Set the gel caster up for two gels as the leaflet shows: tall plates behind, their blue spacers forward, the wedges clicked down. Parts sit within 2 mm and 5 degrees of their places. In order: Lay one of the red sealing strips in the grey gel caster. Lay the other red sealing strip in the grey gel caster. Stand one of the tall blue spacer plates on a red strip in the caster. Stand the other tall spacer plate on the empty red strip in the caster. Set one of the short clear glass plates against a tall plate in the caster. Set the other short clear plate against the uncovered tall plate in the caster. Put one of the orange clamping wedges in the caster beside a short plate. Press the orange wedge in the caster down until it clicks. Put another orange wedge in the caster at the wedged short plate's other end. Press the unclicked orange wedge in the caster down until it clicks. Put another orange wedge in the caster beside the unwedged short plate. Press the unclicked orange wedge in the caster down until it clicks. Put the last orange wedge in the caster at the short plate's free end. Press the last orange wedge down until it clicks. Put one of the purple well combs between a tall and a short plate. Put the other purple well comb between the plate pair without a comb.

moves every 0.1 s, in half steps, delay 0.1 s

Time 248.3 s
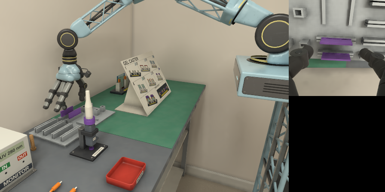C520 R423595477500600500458500409089t500442676i530625657m500555678r470625657e519464502

R500538502502500500500
R500542500
R502538500
R502530500
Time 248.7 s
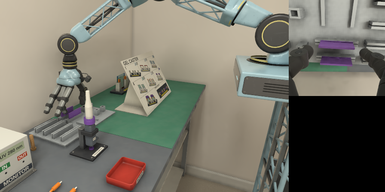C520 R423602477500600500458500409089t500442676i530625657m500555678r470625657e516469502

R502516502
hold
hold
hold
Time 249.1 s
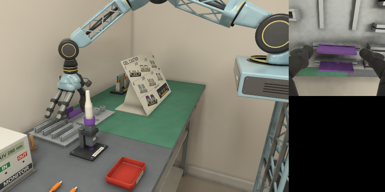C520 R424605478500600501458500409089t500442676i530625657m500555678r470625657e516470502

Rt500503500m500497500
Rt500505500m500496500
Rm500496500
Rt500504500m500495500
Rt500504500m500495500
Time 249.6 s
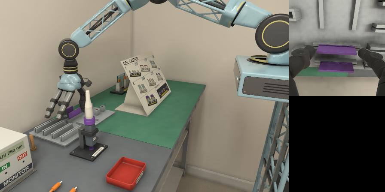C520 R424605478500600500458500409081t500447676i530625657m500551678r470625657e516470502

Rt500504500m500495500
Rt500504500m500495500
Rt500500499m500499500
Rt500503499i500498502m500494499r500498502
Rt500506499i500495505m500490498r500494505
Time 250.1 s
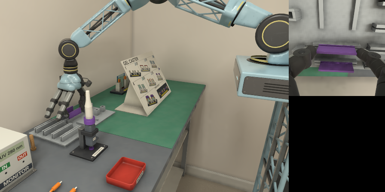C520 R424605478500600500458500409075t500449676i530625657m500548678r470624657e516470502

Rt500508499i500493506m500487498r500493506
Ri500492507r500492506
R500492500t500510500i500492506m500488499r500492506
R500482500i500492506r500492506
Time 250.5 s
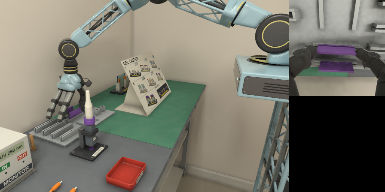C520 R424605478500600500458500409073t500450675i530616664m500546678r470616664e516470502

R500460500i500492506r500492505
R500438500t500508499i500492505m500487498r500492505
R501416508m500486498r500492505e526454510
R508404521i500498501r500492505
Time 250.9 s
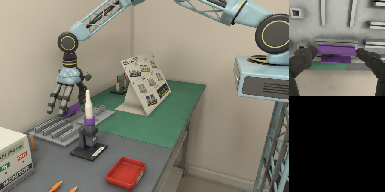C520 R424596477500600501458500409073t500450676i530607671m500547678r470607670e518465501

R519414547i500496502r500492505
R530442576i500495503r500492504
R538472599500498498500
R542488608i500496502
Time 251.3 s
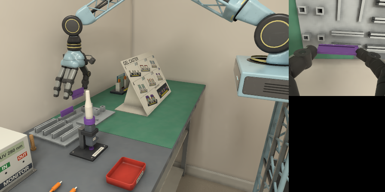C520 R429581491500600501458500409073t500450676i530602674m500547678r470597675e528454509

R542494608r500498501e546490561
R542494608
R542496610i500498501
R542494610
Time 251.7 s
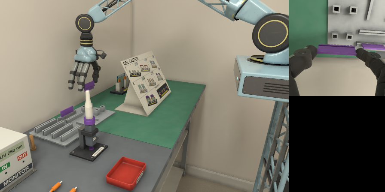C520 R437580513500600500459500409073t500450676i530599675m500547678r470595676e537452521

R544494608
R544494608e546502553
R544494610500498500500e546506553
R542494610
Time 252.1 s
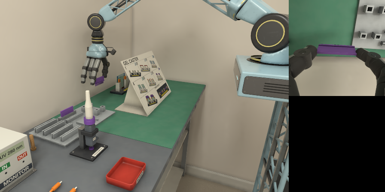C520 R446579535500600500459500409073t500450676i530598675m500547678r470595676e546452531

R542494608
R542494606
R544494608
R544494608
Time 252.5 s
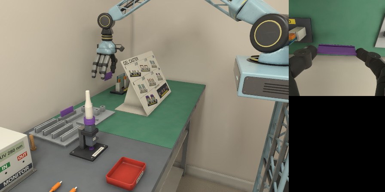C520 R454578557500600500460500408073t500450676i530598675m500547678r470595676e555453539

R544494608e540518542
R544494606502498498500
R546494608
R545494606
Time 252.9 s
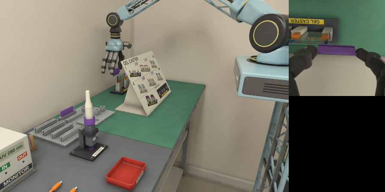C520 R463576578501600500461500408073t500450676i530598675m500547678r470595676e562456546

R544494608
R544494608
R546496608500500500500e531532535
R546494606e531536535
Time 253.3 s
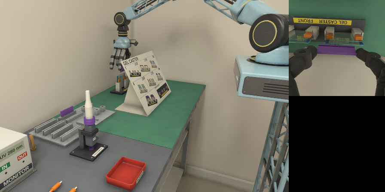C520 R472575600501600500461500408073t500450676i530598675m500547678r470595676e568462553

R546494606
R541494602502498500500
R533502581
R522514553
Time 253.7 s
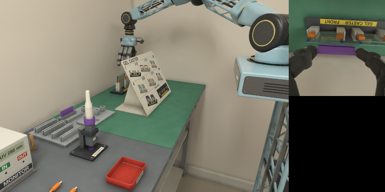C520 R479574618501600500462500408073t500450676i530598675m500547678r470595676e571468558

R511520525
R503512508
hold
hold
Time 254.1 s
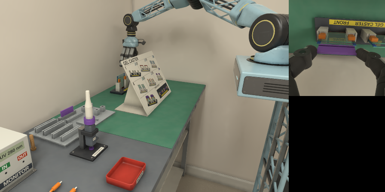C520 R481577623501600500462501408073t500450676i530598675m500547678r470595676e571472560

hold
R498510500500500502500i500499500m500488499
R498520502t500506500m500490499
R496524503t500505500m500491499r500501499
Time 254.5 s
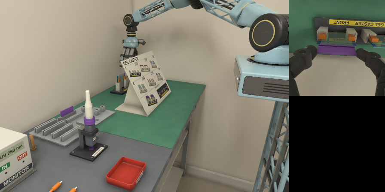C520 R481578623500600501462500408073t500450676i530597676m500547678r470595676e571472560

R494522503i500501499m500492499r500503498
R496520501i500503498m500493499r500505497
R500522500t500504500i500505497r500507497
R502522498i500507497r500507497
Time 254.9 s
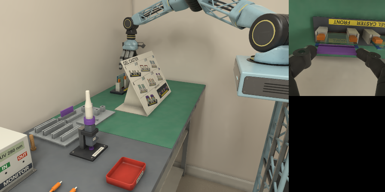C520 R481583624500600501461500408074t500450676i530599674m500547678r470599674e570476560

R502520498i500506497m500494500r500506497
R502512498i500505497r500504497
Ri500504498m500495500r500504497
Ri500504498r500504498
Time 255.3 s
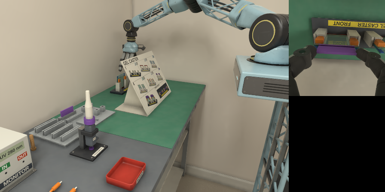C520 R481586624500600501461500408074t500449676i530606670m500547678r470606670e570477561

hold
Ri500501499r500502499
R500500500498500500500t500502500m500497500r500499500
Rt500499500i500499500m500499500
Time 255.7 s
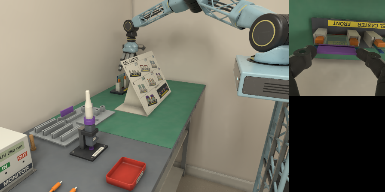C520 R481586624500600500462500408074t500449676i530608669m500547678r470609669e570477561

R500500500500500500500m500501500
Rt500499500
Rt500499500m500501500
Rt500498500m500502500
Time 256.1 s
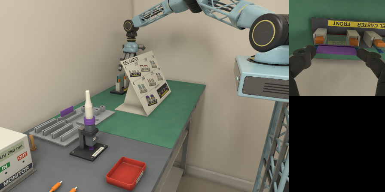C520 R481586624500600500462500408077t500448676i530607669m500548678r470608669e570477561

Rt500494500i500502500m500506500r500501500
Rt500494500i500508495m500507500r500509495
Rt500496500i500512492r500511492
Ri500506495r500512491
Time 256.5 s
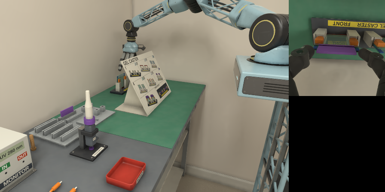C520 R481586624500600500462500408088t500443676i530613667m500554678r470616664e570477561

R500490498i500506495r500505495
R499470496i500505496r500507494
R490454477i500505496r500505496
R474448448i500505496r500503497
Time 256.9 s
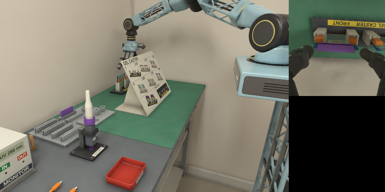C520 R480581622499600500461500408089t500443676i530617664m500555678r470620661e571473560

R459462418i500505496r500504496e492454477
R451484399i500505496r500503497
R448506394i500505495
R446510392500502500500
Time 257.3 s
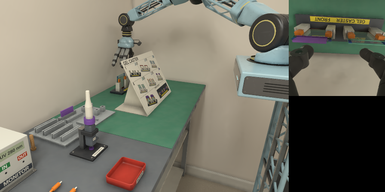C520 R471577604500600501461500408089t500443676i530622660m500555678r470624657e568465554

R446512390i500504496
R448510390i500503497e466482470
R448512390i500503497
R448512392498500500500i500503497
